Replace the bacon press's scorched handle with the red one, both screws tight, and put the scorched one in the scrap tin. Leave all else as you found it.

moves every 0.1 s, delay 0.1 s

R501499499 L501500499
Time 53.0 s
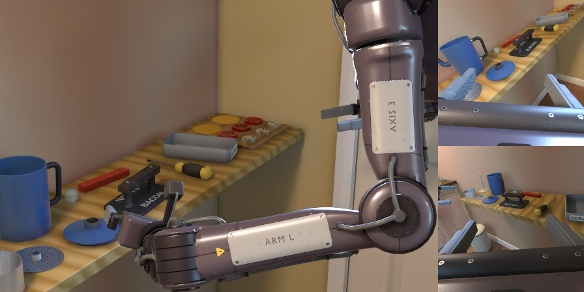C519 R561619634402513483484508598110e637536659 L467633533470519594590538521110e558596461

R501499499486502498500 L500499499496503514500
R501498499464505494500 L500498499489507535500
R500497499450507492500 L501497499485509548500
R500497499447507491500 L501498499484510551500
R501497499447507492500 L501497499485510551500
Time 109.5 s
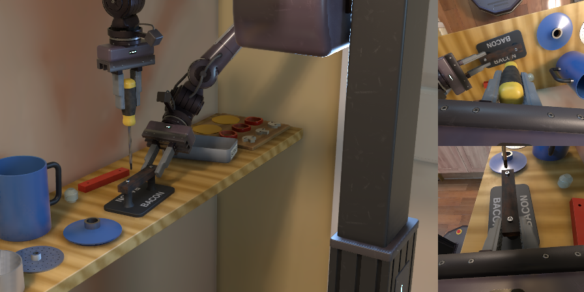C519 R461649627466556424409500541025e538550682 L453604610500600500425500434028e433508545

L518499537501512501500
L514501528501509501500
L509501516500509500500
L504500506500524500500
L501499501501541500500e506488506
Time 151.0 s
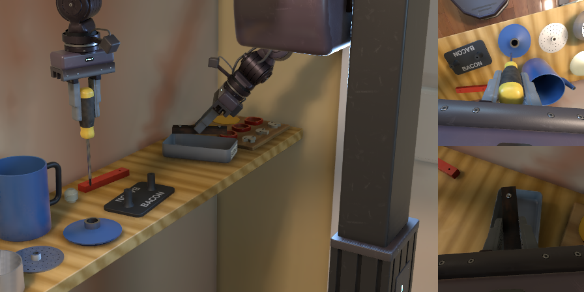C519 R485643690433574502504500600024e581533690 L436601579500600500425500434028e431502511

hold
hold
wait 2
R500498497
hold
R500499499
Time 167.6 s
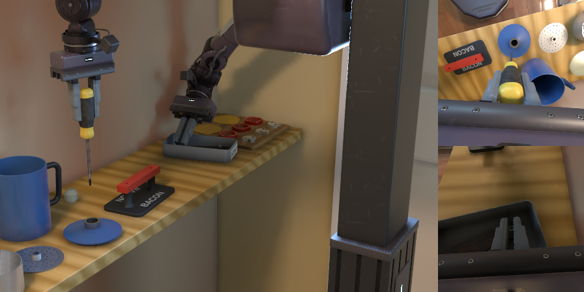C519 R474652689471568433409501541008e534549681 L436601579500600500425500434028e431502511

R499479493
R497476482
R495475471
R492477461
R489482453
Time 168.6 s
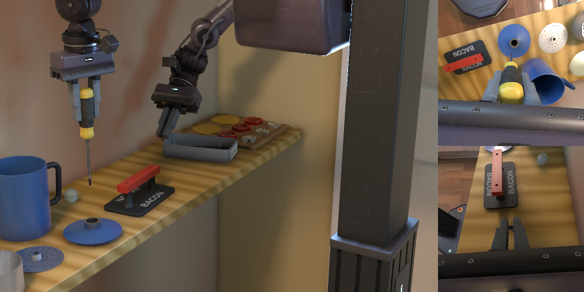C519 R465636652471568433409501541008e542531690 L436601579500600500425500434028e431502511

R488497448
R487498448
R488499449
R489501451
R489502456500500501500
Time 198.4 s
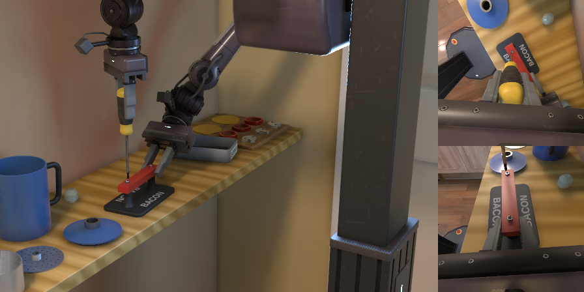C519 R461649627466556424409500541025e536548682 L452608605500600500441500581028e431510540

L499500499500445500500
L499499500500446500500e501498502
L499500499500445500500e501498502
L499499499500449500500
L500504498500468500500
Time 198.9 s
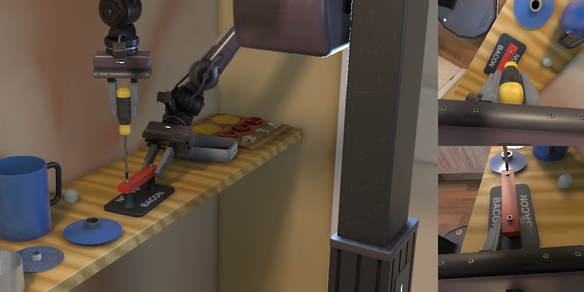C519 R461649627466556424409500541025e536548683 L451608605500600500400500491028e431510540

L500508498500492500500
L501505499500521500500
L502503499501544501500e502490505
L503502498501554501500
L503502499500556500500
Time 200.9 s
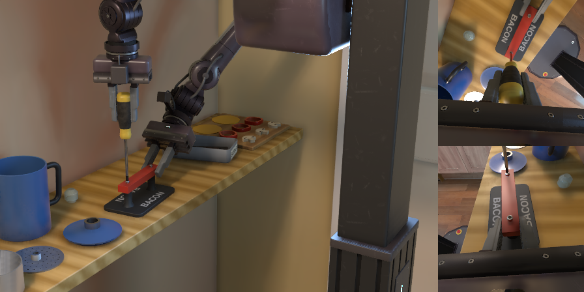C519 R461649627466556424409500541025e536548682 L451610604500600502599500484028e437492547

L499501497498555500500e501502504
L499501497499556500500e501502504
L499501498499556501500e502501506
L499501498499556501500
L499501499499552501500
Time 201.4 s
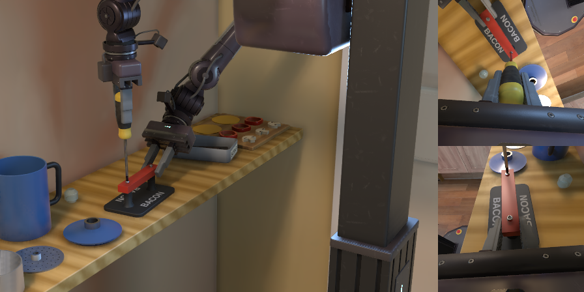C519 R461649627466556424409500541025e536548682 L451610604500600501535501406028e437492547

L499501498499532501500
hold
hold
L499501497499500501500
hold
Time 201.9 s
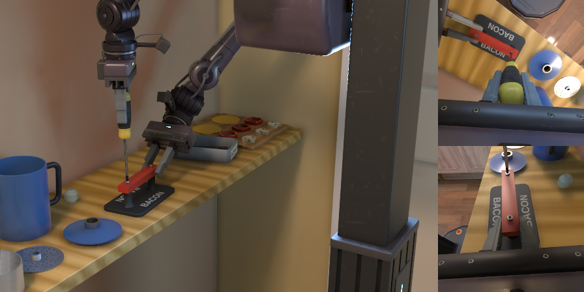C519 R461649627466556424409500541025e536548682 L450610604501600501497501400028e439489549

L500500498
L501492499
L501484499499496501500
L502486499499477500500
L501494498500456500500
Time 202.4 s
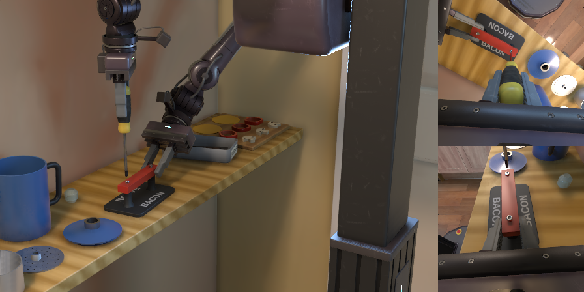C519 R461649627466556424409500541025e536548682 L450606605500600500504500400028e440487549

L500499498500446500500
L500500497500445500500
L501500497501445500500
L502499497501445500500e494513494
L502499498500445500500
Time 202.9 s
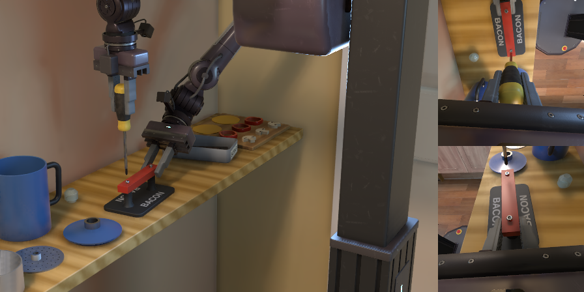C519 R461649627466556424409500541025e536548682 L451606604500600500587500450028e435495544

L502499498500445500500
L501499498500445500500
L502499498500445500500
L502500499500445500500
L502500499500445500500e498512499
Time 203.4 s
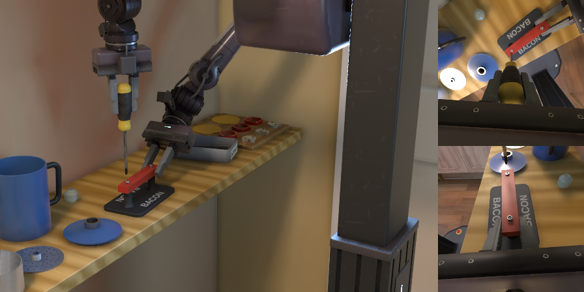C519 R461649627466556424409500541025e536548682 L451606604500600500587500550028e432502540

L502499499500445500500
L503499499500445500500
L502499500500445500500e500504502
L501499500500445500500e501500504
L501499500500445500500e501502504
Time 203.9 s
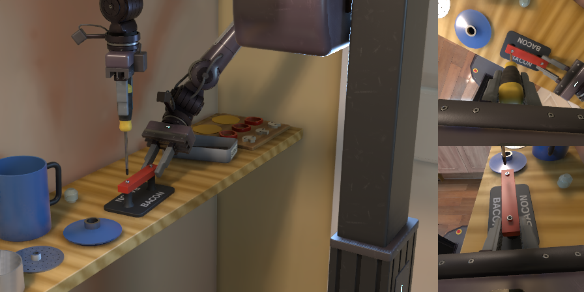C519 R461649627466556424409500541025e536548683 L452606604500600500500500600028e431508539

L501500500500445500500e501500503
L501499500500445500500
L501499500500445500500e501499503
L500499500500445500500e501497503
L500499500500445500500e501498503
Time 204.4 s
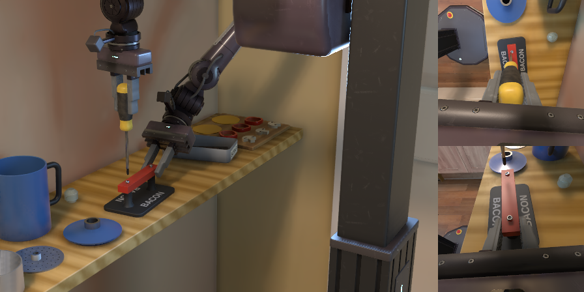C519 R461649627466556424409500541025e536548683 L452606605500600500414500550028e431508540

L500499500500445500500e500501502
L499500500500449500500
L500505499500468500500
L501508498500492500500
L501505498501521500500e502496504
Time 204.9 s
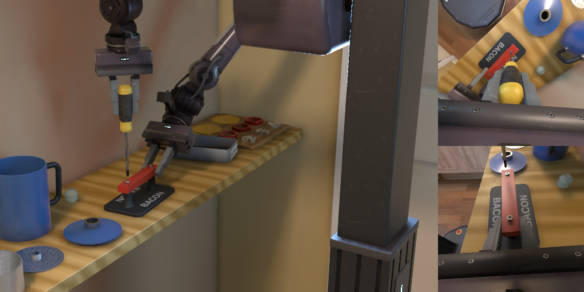C519 R461649627466556424409500541025e536548682 L452607605500600500404500473028e431510540

L502501498501544500500e502489503
L502499498500554500500
L502499497500555500500
L501499497500554500500
L501499497500554500500
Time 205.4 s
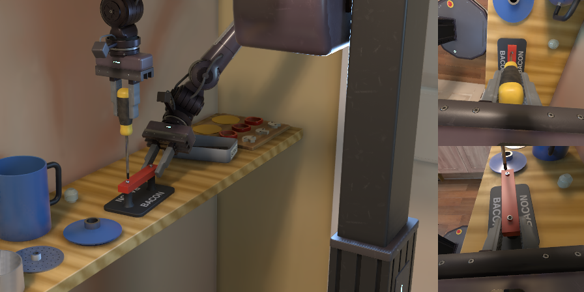C519 R461649627466556424409500541025e536548682 L452608605500600500417500555028e432506541

L500499498500555500500
L500499498500555500500
L501499497501555500500e505485505
L500499497501555500500
L500499497500555500500
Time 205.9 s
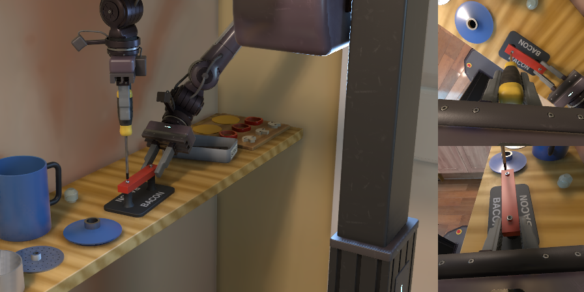C519 R461649627466556424409500541025e536548682 L452608604500600500505500600028e434499543

L500500498500555500500e508486510
L499499499501555500500
L499499499501555500500
L499499498500555500500e503496504
L499499498500555501500e498504499
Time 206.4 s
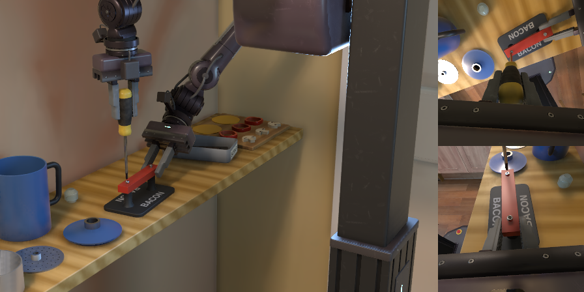C519 R461649627466556424409500541025e536548682 L451608604500600500589500545028e438491547

L499499499501555500500e499504500
L500500499500555500500e500502502
L500500500500555500500e501501503
L500499500500555500500e500502502
L500499500500555500500e501500503
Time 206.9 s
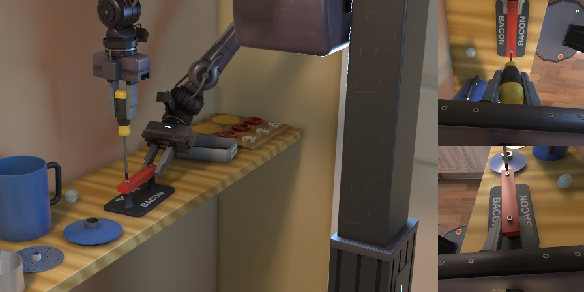C519 R461649627466556424409500541025e536548682 L451609604500600500584500445028e438491547

L501499500500555500500e499503501
L501499500500555500500
L501499500500551500500
L501494499500532500500
L501491498500507500500
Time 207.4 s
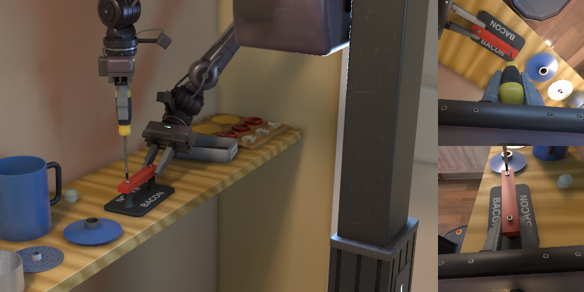C519 R461649627466556424409500541025e536548682 L451608605500600500501500400028e439489549

L500493498500478500500
L500497498500456500500
L499499497500447500500
L500500497500446500500
L501499497500445501500
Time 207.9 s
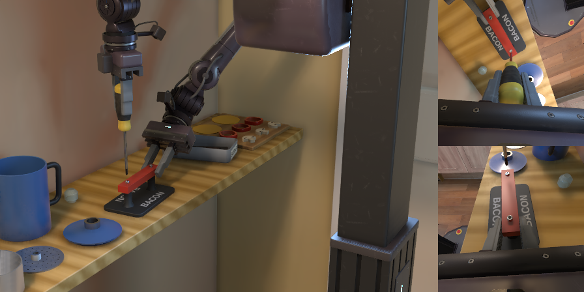C519 R461649627466556424409500541025e536548682 L450606604500600500559499419028e437492546

L502499497500445501500
L502499497501445500500
L502500498501445500500e495512494
L502500498500445500500
L502499499500445500500
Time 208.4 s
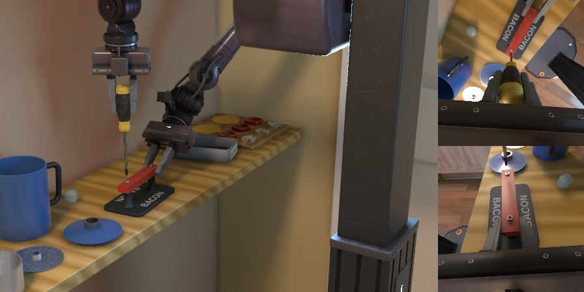C519 R461649627466556424409500541025e536548682 L451606604500600500599500511028e433500541

L502499498500445500500e498508498
L502499498500445500500
L502499500500445500500
L502500500500445500500
L502499499500445500500e499509500
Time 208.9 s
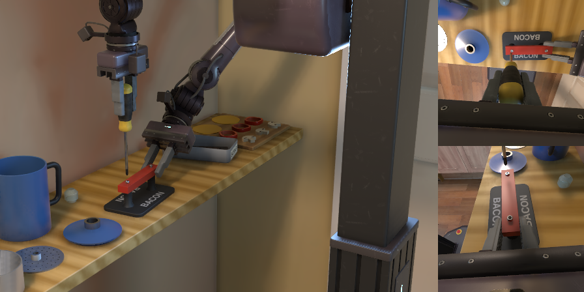C519 R461649627466556424409500541025e536548683 L452606604500600500540500591028e431506539

L501499499500445500500e501499503
L501499500500445500500
L501499501500445500500e500503502
L501499500500445500500e501497503
L500499500500445500500e501497503
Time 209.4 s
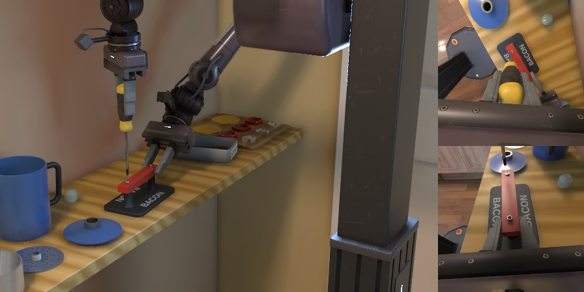C519 R461649627466556424409500541025e536548683 L452606604500600500441500581028e431509539

L500499500500445500500e500503502
L500499500500445500500e500499501
L500500499500445500500
L500500499500449500500e501500503
L500504499500469500500e501497504
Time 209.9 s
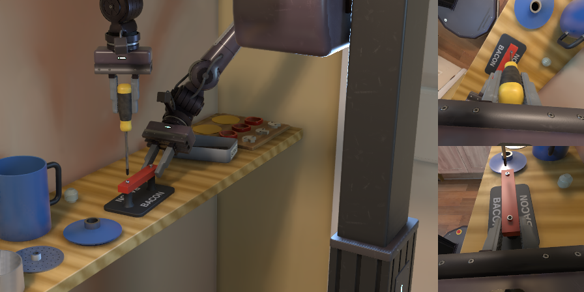C519 R461649627466556424409500541025e536548683 L452606605500600500401500490028e431509540

L500507499501489500500e501499503
L501506499e501503503
hold
hold
L501499498
hold
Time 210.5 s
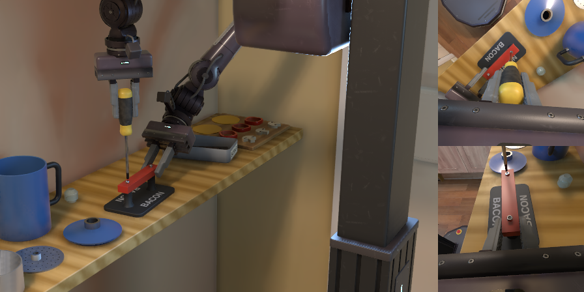C519 R461649627466556424409500541025e536548682 L451609605500600500404500472028e432508541

L501495498
L501492498
L501494498
hold
L501504499
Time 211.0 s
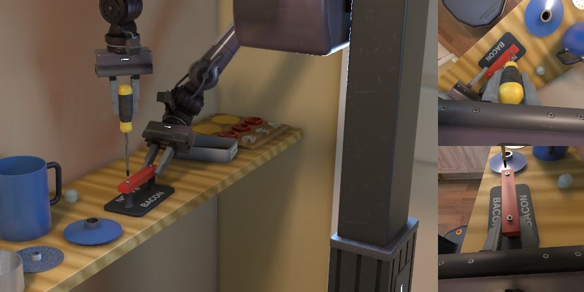C519 R461649627466556424409500541025e536548682 L452607605500600500404500472028e431507540

L500508499
hold
L501501499
hold
hold
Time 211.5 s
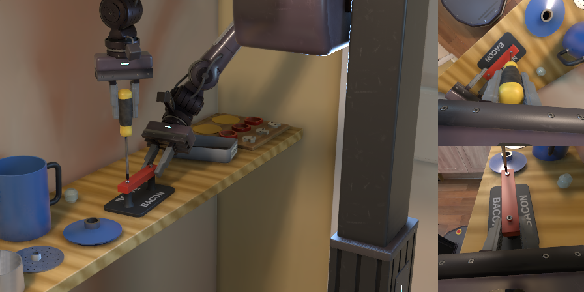C519 R461649627466556424409500541025e536548682 L452609605500600500404500472028e431509541

L501495499
L501492499
L501494499
L501498498
L501504498
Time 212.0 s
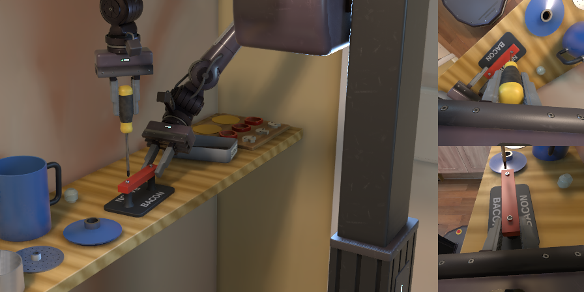C519 R461649627466556424409500541025e536548682 L452607605500600500404500472028e431508540

L501508499
L501506499
hold
hold
L498497499
L497495500
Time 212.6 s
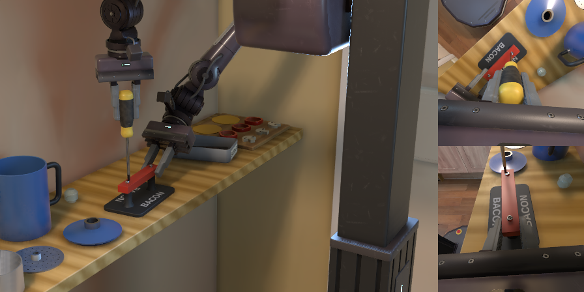C519 R461649627466556424409500541025e536548682 L452609605500600500404500472028e431509541

L498496500
L500499499
L501504499
L501508499
hold
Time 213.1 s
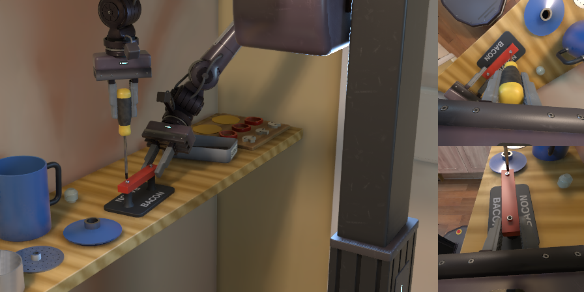C519 R461649627466556424409500541025e536548682 L451609605500600500404500472028e431509541

L500503499
hold
hold
L501503499500523500500e501494503
L501503499500546500500
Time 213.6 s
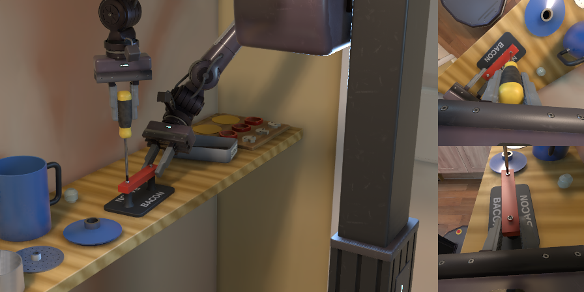C519 R461649627466556424409500541025e536548682 L451610605500600500404500472028e432510541

L502503498501555501500e504487507
L502502498501555501500
L501502498501555500500
L501502498500556500500e505485507
L501502498500556501500
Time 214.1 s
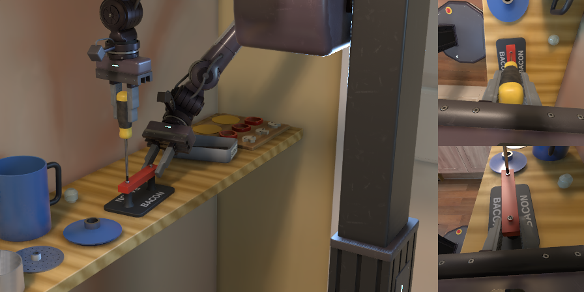C519 R461649627466556424409500541025e536548682 L451610605500600500422500563028e433503544

L501502498500555501500
L501502497501555500500e507486508
L500502497501556500500
L500502497501556500500e505492506
L500502498500556501500e502497503
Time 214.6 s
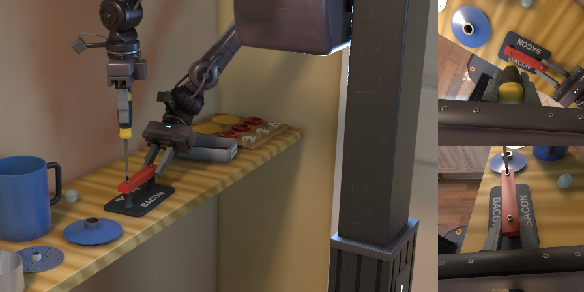C519 R461649627466556424409500541025e536548682 L452610605500600500516500599028e437494548

L500502498500555501500e500503502
L499502498500555500500e500502501
L499502498501556500500e500502501
L499502498501556500500e499503500
L499502498501556500500e500502501
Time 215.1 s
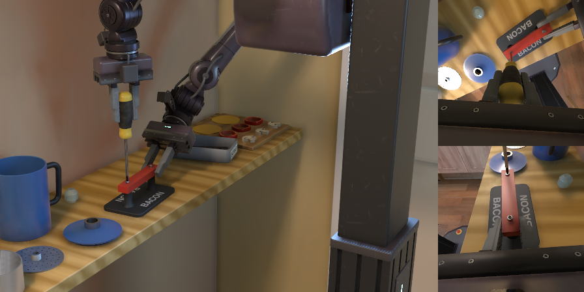C519 R461649627466556424409500541025e536548682 L451610605500600500593500536028e438492549

L499502498501555500500e499503500
L500502499501555501500e500502502
L500502499500555501500e499503501
L499502499500556500500e499504501
L499502499500555500500e501501503
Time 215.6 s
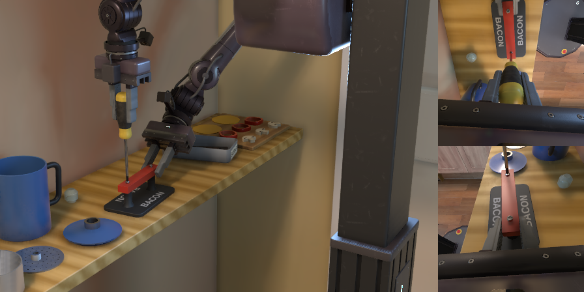C519 R461649627466556424409500541025e536548682 L451610605500600500578500437028e438493548

L500502499501555500500e502500504
L500502499501552500500e502500504
L500498499500532500500
L501494499500508500500
L501493498500479501500
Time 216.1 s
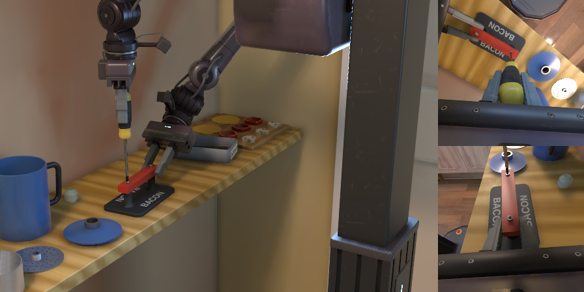C519 R461649627466556424409500541025e536548682 L451610605500600500499500400028e438491549

L501496498500456501500
L501499497500447500500
L501499497501446500500
L501499498501445500500
L501500498500445500500
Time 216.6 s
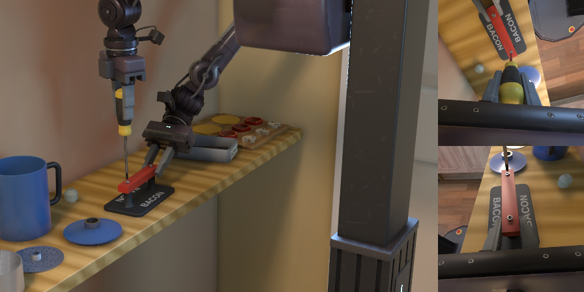C519 R461649627466556424409500541025e536548683 L451609605500600500567500426028e435496545

L501500498500445500500
L502499499500445500500
L502499499500445500500e497512497
L502499499500445500500e499508500
L502499499500445500500
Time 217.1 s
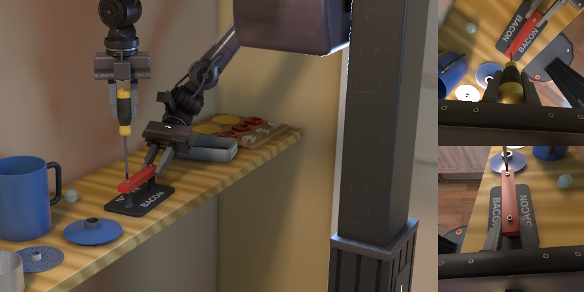C519 R461649627466556424409500541025e536548683 L451609604500600500598500521028e432505542

L501499499500445500500e498511498
L501500499500445500500
L501500500500445500500
L501500500500445500500e500506502
L500499500500445500500e501499503
